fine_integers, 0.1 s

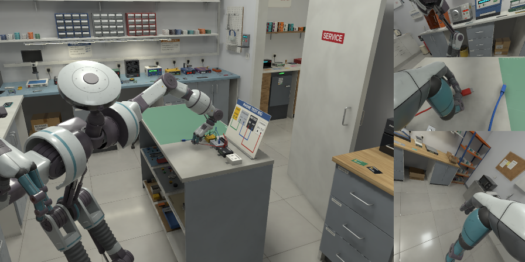R 387 -557 1402, 0 0 -100, 100 0 0, 119, tips 21 -14 152, 30 130 154, 6 130 155. L 203 864 926, -29 6 -95, 18 98 1, 0, tips 24 -47 133, 28 -66 136, 9 -55 79. Base. Camera 996 -939 1825, -37 85 -38, 92 40 0
38669,-55709,140211,-22198,-22224,-58,11900,2129,-1359,15191,2994,12957,15361,574,13025,15452,20309,86403,92551,-2571,-28293,-476,0,2414,-4731,13310,2807,-6594,13562,866,-5545,7881,0,0,0

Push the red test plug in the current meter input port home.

38667,-55710,140213,-22198,-22223,-56,11900,2125,-1353,15192,2996,12954,15362,572,13022,15453,19782,86608,92551,-2575,-28291,-471,8,2492,-5163,13092,2893,-6089,13260,865,-5547,7870,0,3,1
